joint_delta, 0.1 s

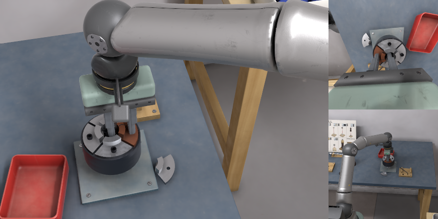R joints 0 41 -40 78 27 70 49, 583 -250 115, 0 -1 -100, 100 -2 0, 24. Torso joints 469. Camera 638 256 768, -16 -62 -77, -97 24 1

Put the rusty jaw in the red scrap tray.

R503499502498503503499483
